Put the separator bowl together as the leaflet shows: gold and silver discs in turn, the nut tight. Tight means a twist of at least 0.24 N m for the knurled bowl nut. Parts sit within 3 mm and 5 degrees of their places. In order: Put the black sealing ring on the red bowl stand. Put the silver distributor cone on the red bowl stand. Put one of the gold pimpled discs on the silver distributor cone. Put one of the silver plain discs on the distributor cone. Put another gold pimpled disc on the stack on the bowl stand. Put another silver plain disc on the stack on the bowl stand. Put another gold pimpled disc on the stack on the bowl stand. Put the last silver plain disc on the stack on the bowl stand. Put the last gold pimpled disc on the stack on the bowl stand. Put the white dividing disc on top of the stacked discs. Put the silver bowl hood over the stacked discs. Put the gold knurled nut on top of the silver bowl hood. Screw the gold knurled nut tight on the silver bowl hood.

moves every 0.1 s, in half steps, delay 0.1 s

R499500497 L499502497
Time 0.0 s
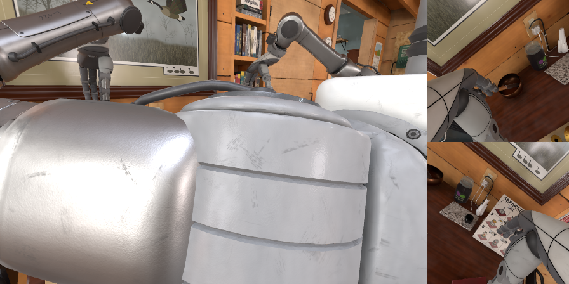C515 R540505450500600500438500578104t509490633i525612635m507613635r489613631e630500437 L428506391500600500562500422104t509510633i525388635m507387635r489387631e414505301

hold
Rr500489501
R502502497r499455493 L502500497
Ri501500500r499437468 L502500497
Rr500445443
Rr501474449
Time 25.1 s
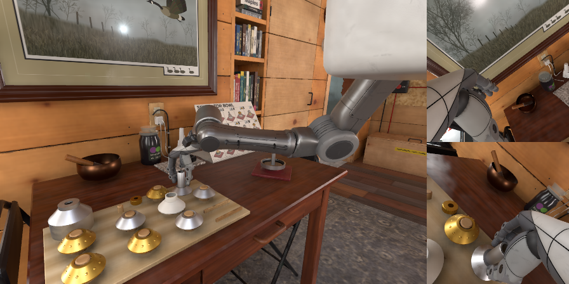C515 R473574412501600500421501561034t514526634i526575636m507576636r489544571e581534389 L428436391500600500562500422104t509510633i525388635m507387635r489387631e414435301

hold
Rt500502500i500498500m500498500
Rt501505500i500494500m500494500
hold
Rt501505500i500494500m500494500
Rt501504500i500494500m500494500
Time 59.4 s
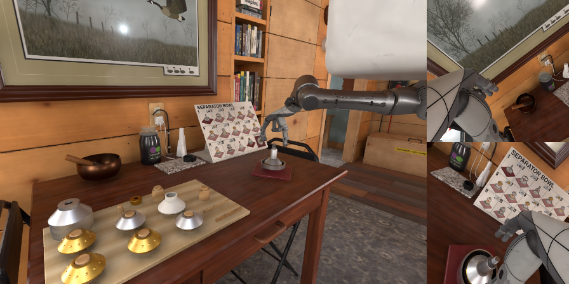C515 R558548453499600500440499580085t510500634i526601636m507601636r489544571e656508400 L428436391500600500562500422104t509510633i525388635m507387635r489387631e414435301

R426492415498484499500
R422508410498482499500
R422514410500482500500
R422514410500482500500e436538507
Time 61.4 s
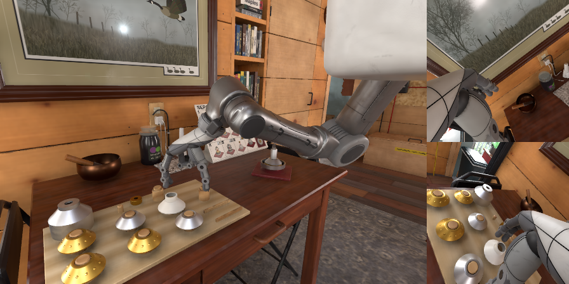C515 R479557364501600501405501532085t510500634i526601636m507601636r489544571e581536385 L428436391500600500562500422104t509510633i525388635m507387635r489387631e414435301

R426518415499484502500
R435532423499484502500
R448544436499486502500
R470548462499492502500
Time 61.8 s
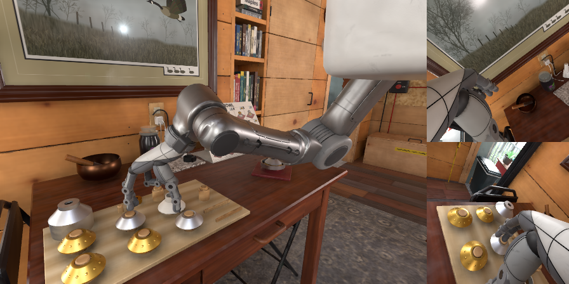C515 R465563348501600501402501522085t510500634i526601636m507601636r489544571e568535377 L428436390500600500562500422104t509510633i525388635m507387635r489387631e414435301

R487542482498496503500
R499528497
hold
hold
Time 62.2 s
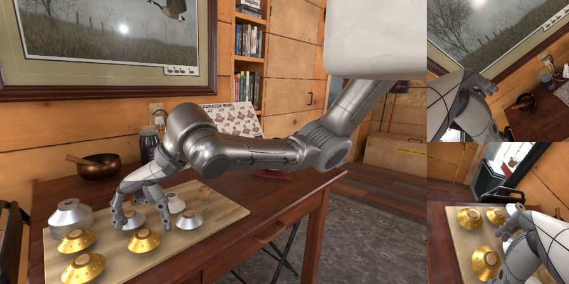C515 R463568346500600500402500520085t510500634i526601636m507601636r489544571e568536375 L428436391500600500562500422104t509510633i525388635m507387635r489387631e414435302

hold
R501520498t500501500m500499500
R501540498t501505500i500496500m500496500e500500500
R501546498
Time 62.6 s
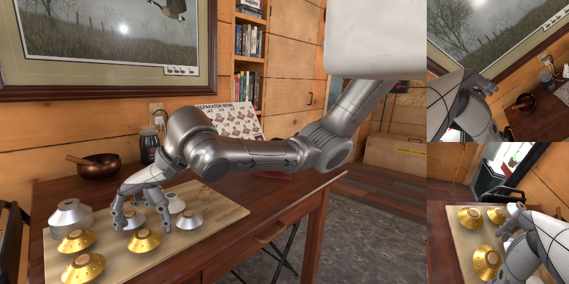C515 R463572345500600500402500520083t510501634i526600636m507600636r489544571e568536375 L428436390500600500562500422104t509510633i525388635m507387635r489387631e414435301

R502538501t500501500i500501500m500500499
R503524499t500505500i499498500m500497499r500500499
Rt500501500i499500500m500499500r500499500
Rt500503500i500499500
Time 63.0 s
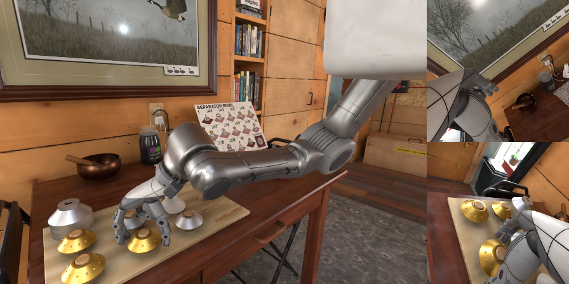C515 R463577345500600500402500520075t511506634i525598636m507597635r489543571e569537374 L428436391500600500562500422104t509510633i525388635m507387635r489387631e414435301

Rt500499500i500499500r500500501
Rt500501500i500500499m500498500
Rt501504500i500496500m500495500
Ri500493500
Rt501504500i500494500m500495500
Rt501504500i500496500m500495500
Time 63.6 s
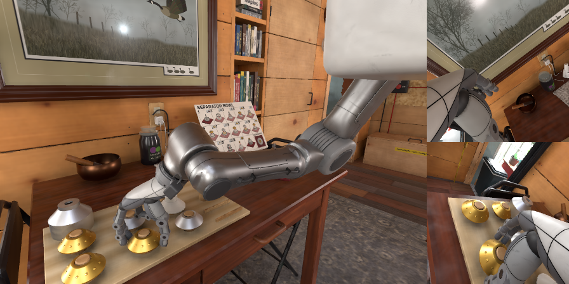C515 R463577345500600500402500520067t512509634i525592636m507593635r489544572e569537374 L428436391500600500562500422104t509510633i525388635m507387635r489387631e414435301

Rt499500500i501500500m500499500
Rt500505500i500498500m500499500r500500499
Rt500509500i500496500m500497499r500500497
Rt501513500i499495500m500495499
Rt500511499m500494499r500500497
Rt500512499i499494500m500493499r500500497
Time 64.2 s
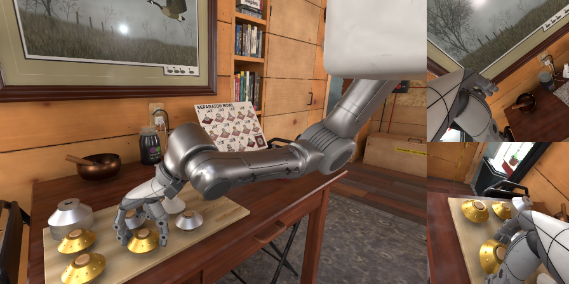C515 R463577345500600500402500520064t512511634i526590635m507592635r489544569e569537374 L428436391500600500562500422104t509510633i525388635m507387635r489387631e414435301

Rt500511499r500500497
Rt500511499r500500497
R502496501t500511499r500501497
R502476501t500512499r500501497
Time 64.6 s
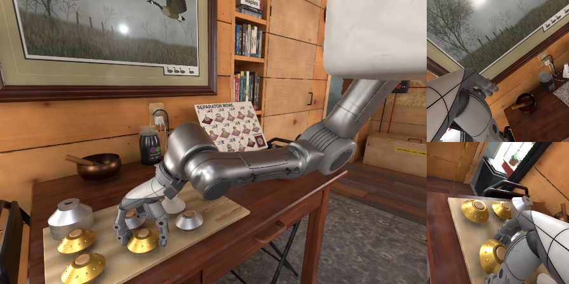C515 R463577345500600500402500520063t512511634i526590636m507592635r489544565e569537374 L428436391500600500562500422104t509510633i525388635m507387635r489387631e414435301

R503450502t500512499r500501497
R509426508500502500500t500512499r500501497
R519416519500504500500t500512499e488488526
R541430543501510498500t500512499r500501499e513492535
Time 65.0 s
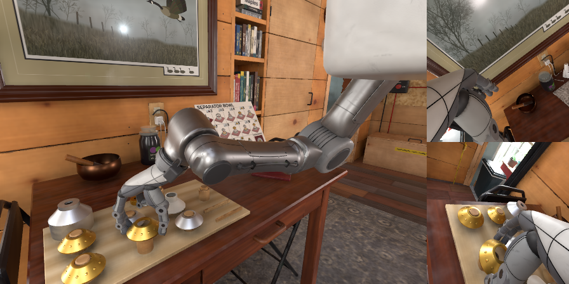C515 R464566346500600500402500521063t512511634i526590636m507591635r489545561e568535377 L428436391500600500562500422104t509510633i525388635m507387635r489387631e414435301

R564456570501514498500t500512499r500501499e543498540
R578478586501516498500t500512499e566504542
R582488591500516500500t499511499e575502543
R582492591501518498500t499511499e577500540
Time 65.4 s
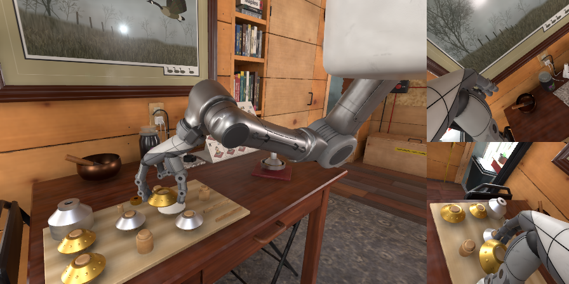C515 R476557360500600500405500530063t512511634i525590636m507591635r489546560e581536385 L428436391500600500562500422104t509510633i525388635m507387635r489387631e414435302

R580494590501518498500t499512499e578494538
R580494590501518498500t499512499
R582494591501518498500t499512499
R582494591501518498500t499512499
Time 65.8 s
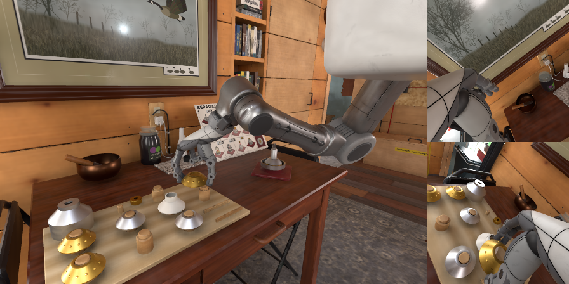C515 R492555379500600500409500541063t512511634i525590636m507591635r489546560e598535391 L428436391500600500562500422104t509510633i525388635m507387635r489387631e414435301

R580494590501516498500t499512499
R580494590500516500500t499512499i500494499e579476532
R581492588500518500500t499512499e580470530
R581492588501518498500t499512499
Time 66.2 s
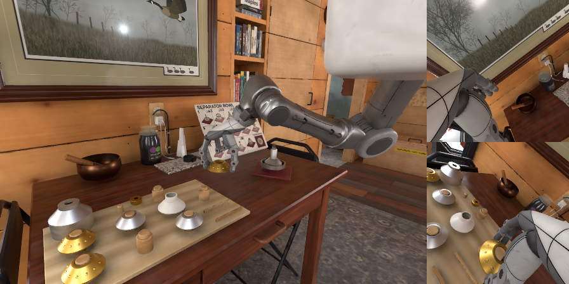C515 R508553397499600500414500552063t512511634i526590635m507591635r489546560e616531396 L428436391500600500562500422104t509510633i525388635m507387635r489387631e414435301

R580492587501518498500t499512499i500495500
R580494587501518498500t499512499
R579492589500518500500t499512499
R579492589500516500500t499512499
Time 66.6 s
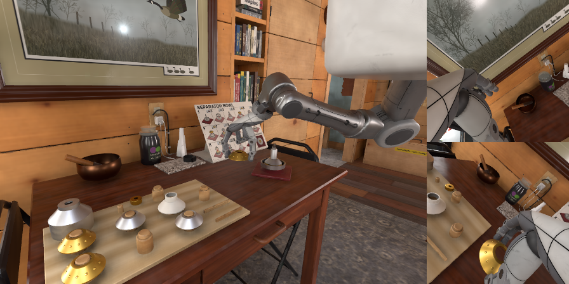C515 R524552415500600499422501562063t512511634i526590635m507591635r489546560e632524399 L428436391500600500562500422104t509510633i525388635m507387635r489387631e414435301

R580492587503516499500t499512499e569452518
R580492587503518499500t499512499
R580492587501518498500t499512499
R579492589500518500500t499512499
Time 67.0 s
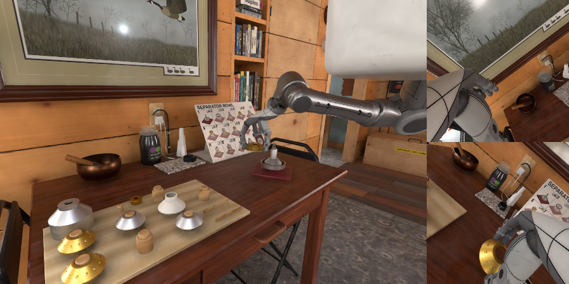C515 R540550434500600500429500571063t512511634i526590635m507591635r489546560e646515401 L428436391500600500562500422104t509510633i525388635m507387635r489387631e414435301

R578494586500518500500t499512499
R576498582503516499500t499512499
R568500575503514499500t499512499
R553508558503512499500t499512499
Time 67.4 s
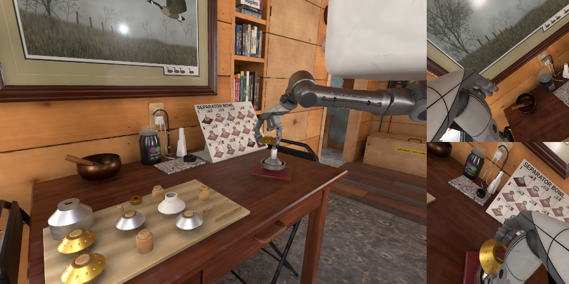C515 R556549451500600499438501578063t512511634i526590635m507591635r489546560e656507401 L428436391500600500562500422104t509510633i525388635m507387635r489387631e414435301

R536512537500508500500t499512499
R518510516501504498500t499512499
Rt499512499
Rt499512499
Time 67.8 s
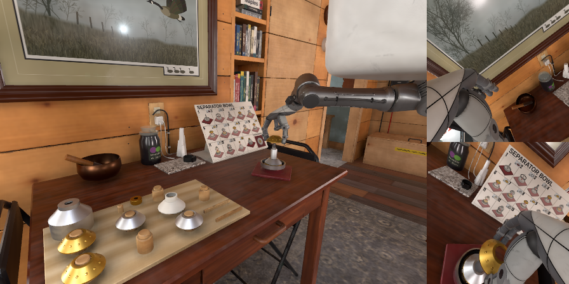C515 R562550458500600499442501581063t512511634i526590635m507591635r489546560e658505401 L428436391500600500562500422104t509510633i525388635m507387635r489387631e414435301

R499500497t499512499
Rt499512499
Rt499512499
R499512497t499512499
R498534496t499512499
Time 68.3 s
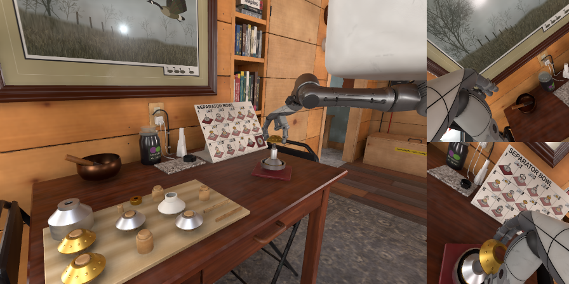C515 R562550458501600500442500581063t512511634i526590635m507591635r489546560e658506400 L428436391500600500562500422104t509510633i525388635m507387635r489387631e414435301

R498552496t499512499
R499556497t499512499
R501548498t499512499
R501536498t499512499i499495500e494510494
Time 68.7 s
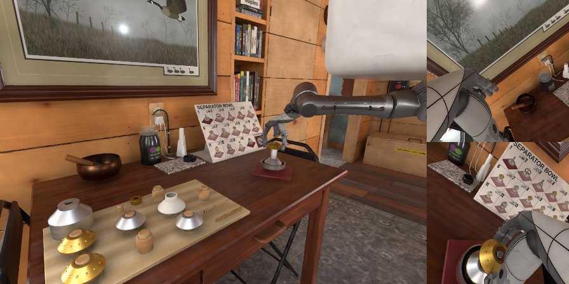C515 R562560458501600500442501581063t512511634i526590635m507591635r489546560e656511397 L428436391500600500562500422104t509510633i525388635m507387635r489387631e414435301

R500530496t499512499e495508497
R500532496t499512500e493510496
R499536497t499512500e491514492
R501538498t499512500e491514492
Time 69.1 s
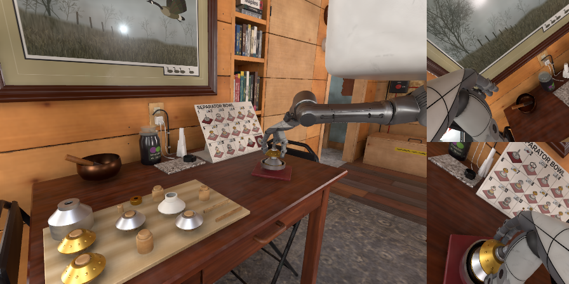C515 R562567458501600500442501581063t512511634i526590635m507591635r489546560e655513395 L428436391500600500562500422104t509510633i525388635m507387635r489387631e414435301

R501530498t499512499e493510496
R501516498t499512499
Rt499512499
R499500497t499512499
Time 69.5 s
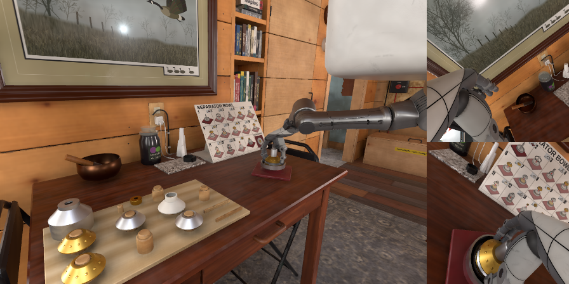C515 R562572458501600500442501581063t512511634i526590635m507591635r489546560e654515394 L428436391500600500562500422104t509510633i525388635m507387635r489387631e414435301

Rt499512499
Rt499512499
Rt499509499i500496500m500495500
Rt500503500i500499500m500498500
R501498498t500499500i500501500m500501500
hold
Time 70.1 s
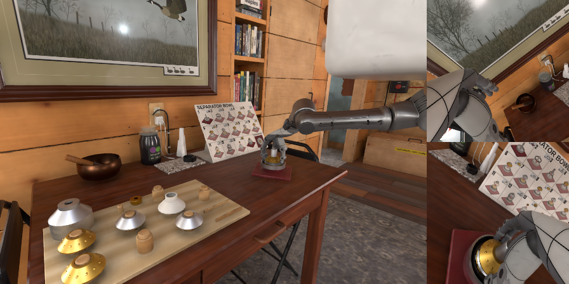C515 R562571458501600500442500581065t512510634i526590635m507592635r489546560e654515394 L428436391500600500562500422104t509510633i525388635m507387635r489387631e414435301

R501498498t500499500i500501500m500501500
Ri500501500m500501500
Rt500497500i500503500m500503500
Rt499496500i500504500m500504500
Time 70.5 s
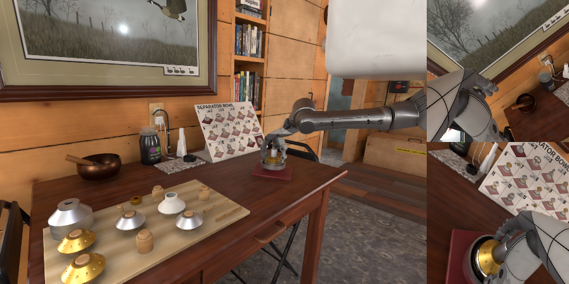C515 R562571458501600500442500581068t512509634i526592635m507594635r489546560e654514394 L428436391500600500562500422104t509510633i525388635m507387635r489387631e414435301

Ri500505500m500503500r500498504
R499496497t500499500i500502500m500501500r500497507
R499476497t499497500i499504500m500503500r500497507
R499448497t499495500i499505500m500505500r500499506
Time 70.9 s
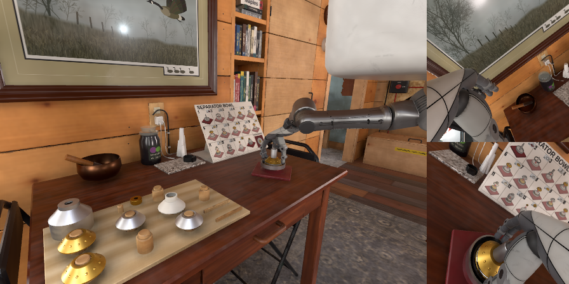C515 R562569458500600500442500581075t511505634i526596635m507597635r489543566e654514395 L428436391500600500562500422104t509510633i525388635m507387635r489387631e414435301

R499420497r500500504
R497404493i500503500r500501503
R480408473500494500500r500500502
R459426450500488500500
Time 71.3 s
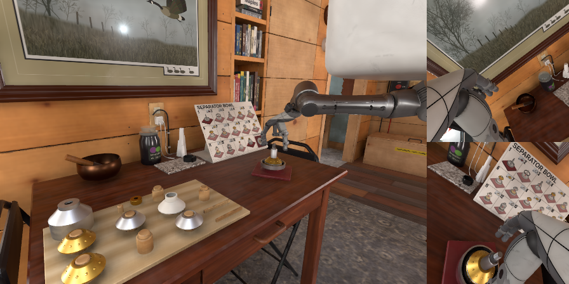C515 R561552456500600500441500581085t510500634i525601636m507601635r489544571e657507400 L428436391500600500562500422104t509510633i525388635m507387635r489387631e414435301

R441460429500482500500
R431492415498480499500
R428510409497478501500
R428514409497478501500e452532507
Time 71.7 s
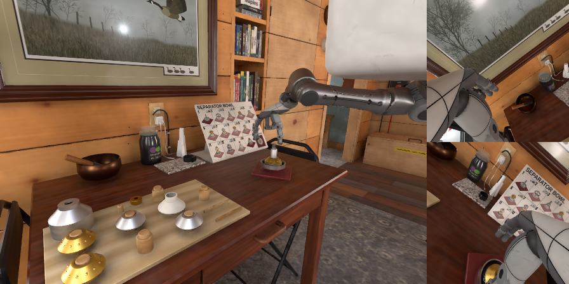C515 R548547440500600500431500572085t510500634i525602636m507601635r489543571e651511401 L428436391500600500562500422104t509510633i525388635m507387635r489387631e414435301

R428514409500478500500e448532507
R428514409500478500500
R428514409499478502500
R428514409499476502500
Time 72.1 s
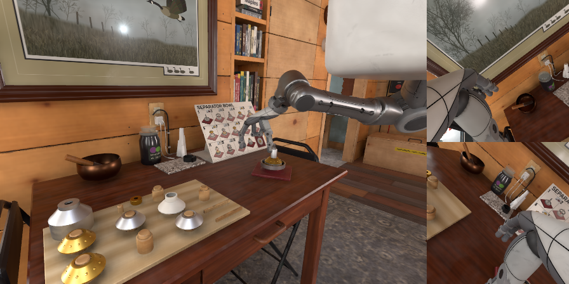C515 R533550422500600500421500561085t510500634i525602636m507601635r489543571e640519401 L428436391500600500562500422104t509510633i525388635m507387635r489387631e414435301

R428516409498476499500
R430514410498478499500
R430514410499478502500
R430514410499478502500
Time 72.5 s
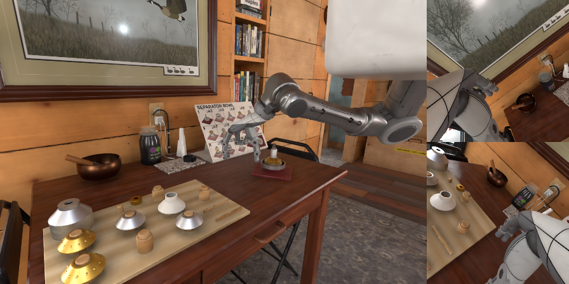C515 R518553404501600500412500547085t510500634i525602636m507601635r489543571e625527399 L428436391500600500562500422104t509510633i525388635m507387635r489387631e414435301

R430514410499478502500
R430514410500478500500e420522491
R429514411499478502500e417518492
R429516411499478502500e416516486
